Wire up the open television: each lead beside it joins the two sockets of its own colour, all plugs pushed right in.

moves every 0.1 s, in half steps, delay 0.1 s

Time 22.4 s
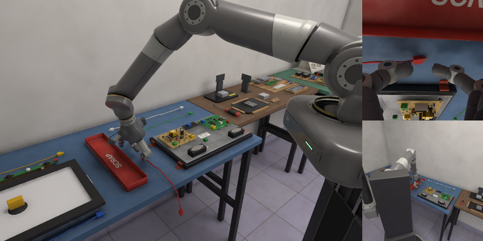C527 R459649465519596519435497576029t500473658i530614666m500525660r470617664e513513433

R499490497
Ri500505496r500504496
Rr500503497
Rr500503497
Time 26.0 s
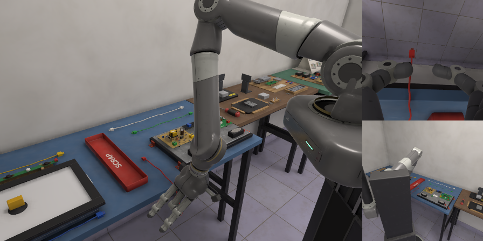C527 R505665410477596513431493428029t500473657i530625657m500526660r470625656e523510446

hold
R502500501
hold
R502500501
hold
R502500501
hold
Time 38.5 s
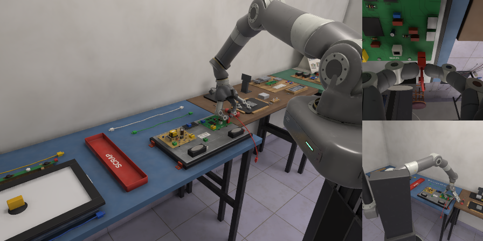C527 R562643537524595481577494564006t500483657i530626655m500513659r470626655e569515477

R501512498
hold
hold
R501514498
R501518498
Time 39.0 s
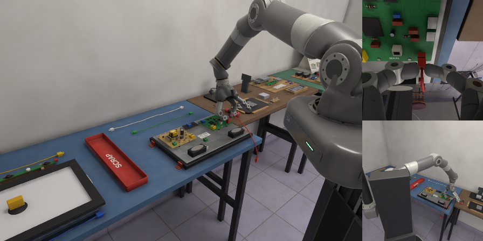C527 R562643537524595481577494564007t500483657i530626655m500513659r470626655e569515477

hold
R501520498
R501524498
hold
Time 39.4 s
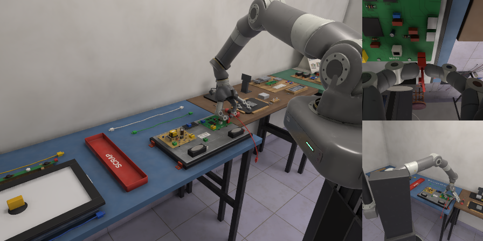C527 R562643537523595481577494564007t500483657i530626655m500513659r470626655e569515477

R501524498
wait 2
R501518498t500510495m500483491
R501510498t500501500m500499500
R501508498t500498500m500501500
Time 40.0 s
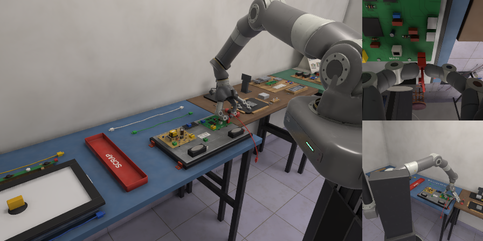C527 R562643537523595481577494564007t500483657i530626655m500513659r470626655e569515477

R501506498t500497500m500503500
R500504500t500495500m500504500
R498502499t500491501m500509501
R498496499t500489501i500499501m500512501r500499501
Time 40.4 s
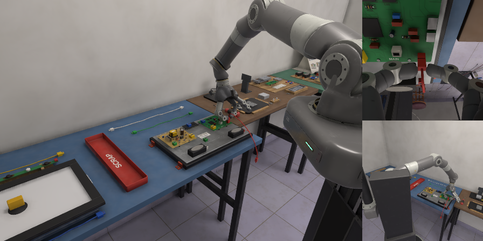C527 R562643537524595480577494564013t500479657i530626655m500516659r470626655e569515477

R500490500t500494501m500508501
R500480500r500499502
R497472501i500499501
R494462504
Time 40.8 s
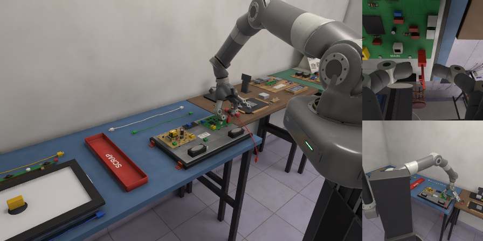C527 R562640537524595480577494564030t500472657i530626656m500525660r470626656e569513477

R496458505
R497460503
R497466501
R498482499t500501500
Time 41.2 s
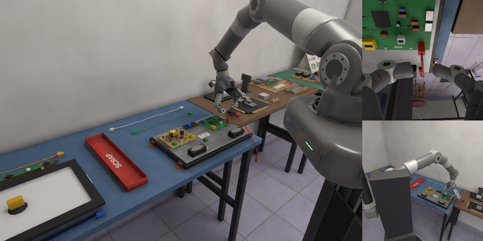C527 R560632538524595481577494564030t500472658i530625657m500525660r470625657e569508475

R500494500
hold
hold
hold
hold
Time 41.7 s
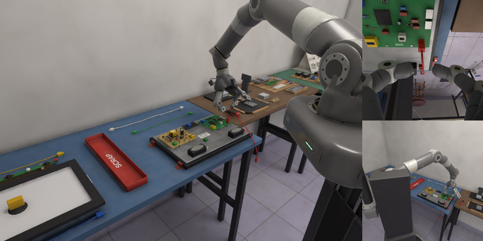C527 R560630538524595480577494564029t500473657i530625657m500525660r470625657e569506475

R503476499507522498500
R504450495515548495500
R505424491522570493500e503426474
R511416487524586492500e505416463
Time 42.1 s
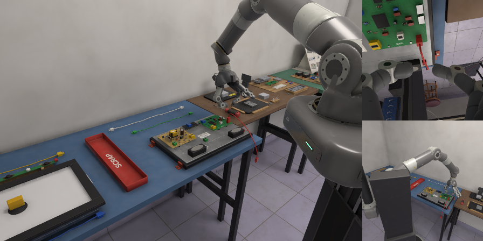C527 R561623537522596482590487542029t500473657i530625657m500525660r470625657e568501473

R521424478524594492500e501418458
R530444464524598494500e500422453
R542468450522598493500e502428454
R554488437521598495500
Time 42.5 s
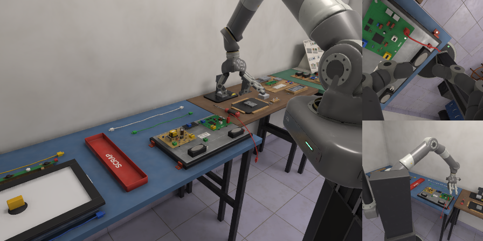C527 R566608531516598487593481469029t500473657i530625657m500525660r470625657e569482464

R560502431518596496500
R564508426518596498500
R564512426515598499500
R567512425513598500500e512466468
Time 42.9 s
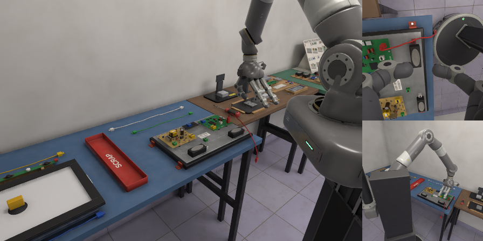C527 R579609515510599492545489412029t500473657i530625657m500525660r470625657e569469454

R567514425512598502500e518470475
R566520426511598504500e522476482
R563540429510594508500e538488501
R557558434508588512500
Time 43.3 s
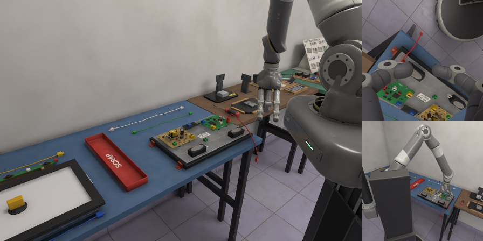C527 R593613499502600498472498404029t500473657i530625657m500525660r470625657e573462448

R540568455507564515500e569518539
R522574476507536515500e575534550
R511578487507522515500e586544551
R507574492505514515500e595548548
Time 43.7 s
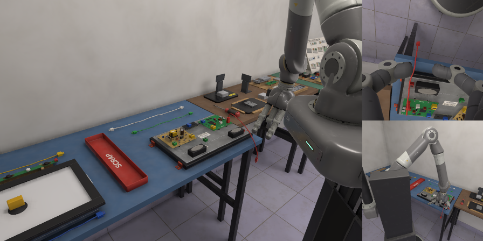C527 R601629490492600504434498425029t500473657i530625657m500525660r470625657e587466455

R503568499506504513500e598552541
R499566504508500514500e596556534
R494566504508498514500e584560531
R495564507507498511500e545562534
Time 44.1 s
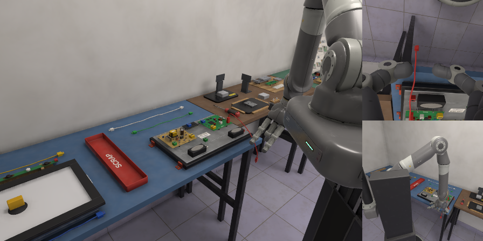C527 R601645489483598509431495428029t500473657i530625657m500525660r470625657e607478464

R497562507507498511500e494564538
R497546507e476548530
R499518504505500504500e482520513
Re490502503
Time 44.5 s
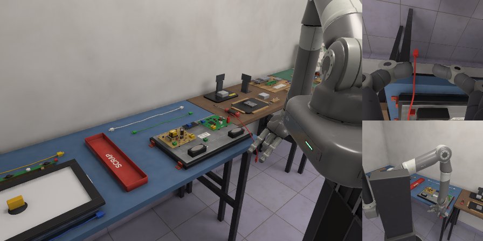C527 R600656491477597512432493427029t500473657i530625657m500525660r470625657e610491472

hold
R499500502
R500512506499496502500
R500530511498492506500e498536516
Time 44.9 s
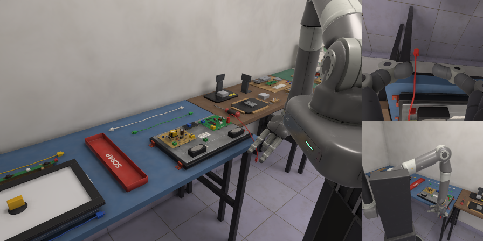C527 R600656491476596513432493427029t500473657i530625657m500525660r470625657e609491472

R501550515498488510500e483560528
R498564523500486513500e486578531
R501560522500486511500e502576524
R503546516501490509500
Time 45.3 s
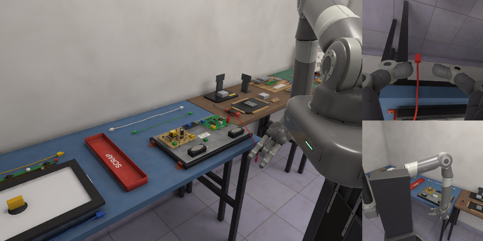C527 R600668495468594509440487421029t500473657i530625657m500525660r470625657e607503477

R501528509502494507500
hold
R499500502
hold
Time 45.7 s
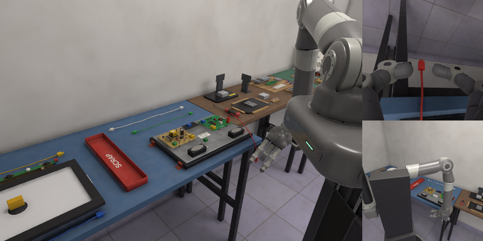C527 R600673496463593508444485418029t500473657i530625657m500525660r470625657e610512479

R500500500
R490510505502500501500e492512504
R477524511506500507500e482528508
R468528516506500507500e479536509
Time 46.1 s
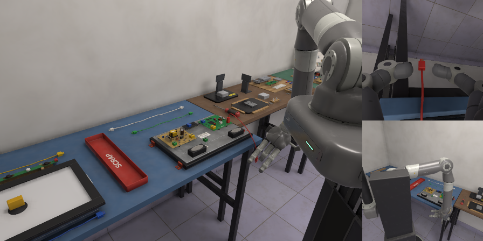C527 R598674497463592509444486418029t500473657i530625657m500525660r470625657e609513480

R467524520
R475514514
R489504507
hold
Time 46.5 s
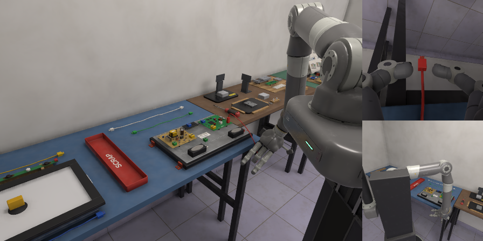C527 R593679500461591511445486418029t500473657i530625657m500525660r470625657e604519481

hold
Rm500499500
R499500497t500504500m500495500
R499502497501500503500
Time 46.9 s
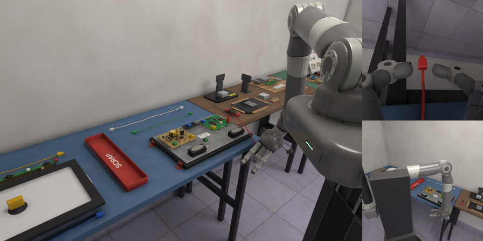C527 R593679501461591511444486418029t500473657i530625657m500525660r470625657e604519481

Rt500504500m500495500
Rt500503500m500495500
Rt500503500m500495500
Rt500503500m500495500
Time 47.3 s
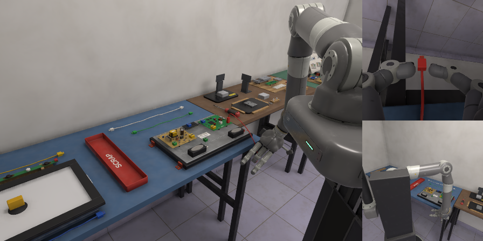C527 R592679500460591512445486418018t500477658i530625657m500519660r470625657e605519481

Rt500504500m500495500
Rt500504500m500495500
Rt500504500m500495500
Rt500503498i500499501m500493496r500499501
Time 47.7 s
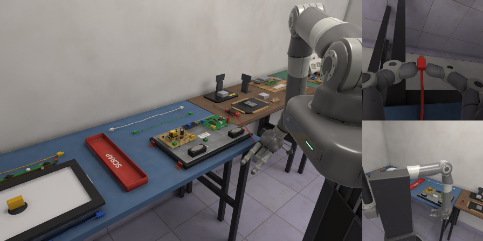C527 R592679500460591512445486418011t500480658i530625657m500514661r470625657e605519481

Rt500511493i500496504m500481488r500496504
Rt500518488i500492507m500472478r500492507
Rt500519488i500491508m500471478r500491508
Rt500520488i500492507m500470478r500492507
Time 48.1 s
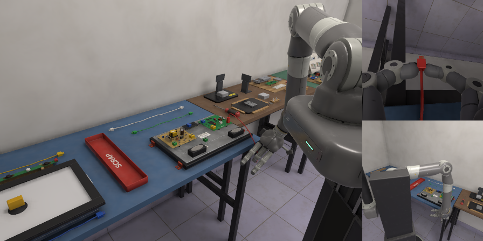C527 R592679500460591512445486418007t500482657i530620661m500512659r470620661e605519481

Ri500491506r500491506
Ri500493505m500469478r500493505
Ri500507494r500507494
Ri500508495r500508495
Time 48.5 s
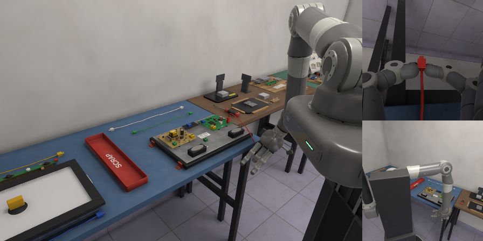C527 R592679500460591512445486418007t500482657i530607671m500512659r470607671e605519481

hold
Ri500507494r500507494
Ri500511490r500511490
Ri500511491r500511490
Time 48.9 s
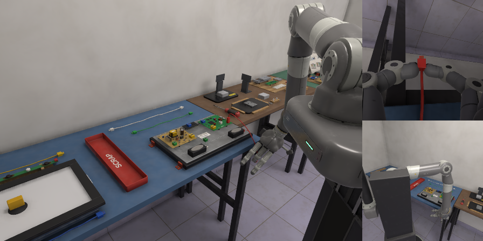C527 R592679500460591512445486418007t500482657i530616664m500512659r470616664e605519481

Rr500508493
hold
hold
hold
R509474488497510484500
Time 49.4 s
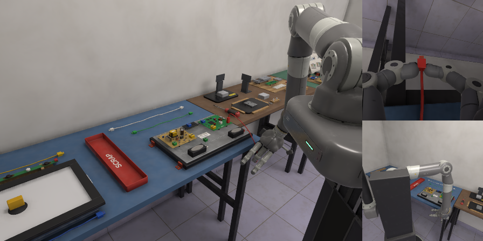C527 R592679500460591512445486418007t500482657i530626656m500512659r470626655e605519481

R517446477495520468500
R514416473495522462500
R513396477494518466500e426382458
R507400486492510476500e476392455
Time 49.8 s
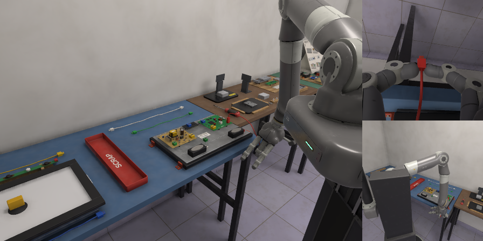C527 R596665496481597513433497426007t500482657i530626656m500512659r470626655e593505478

R504416495492504486500e489416460
R504424501493500491500e453436461
R497418501492500493500e418444452
R496408500490500492500e405444441
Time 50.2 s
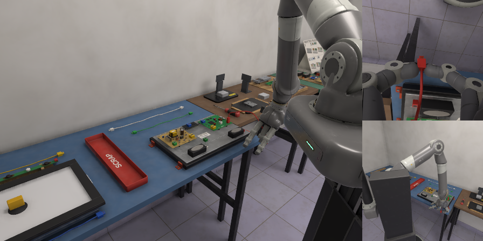C527 R597646495492599508430500428007t500482657i530626656m500512659r470626655e585485469

R493400506494502493500e409446434
R481394523500504500500
R464402540507506509500
R445428561519508524500
